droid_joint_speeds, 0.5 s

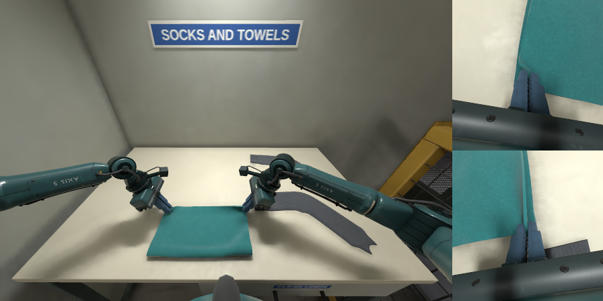R joints 59 37 -69 101 -99 74 -35, 449 -71 855, -1 43 -90, 100 1 0, 4. L joints 82 59 -99 102 -77 59 -54, 447 210 853, 0 -42 -91, -100 0 0, 3. Torso joints 373. Base. Head 0 34. Camera 118 0 1320, 83 0 -56, 0 -100 0

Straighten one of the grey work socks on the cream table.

[0.00, 0.00, 0.00, 0.00, 0.00, 0.00, 0.00, 0.71, 0.00, 0.00, 0.00, 0.00, 0.00, 0.00, 0.00, 0.71, 0.000, 0.000, 0.000, 0.000, 0.00, 0.00]
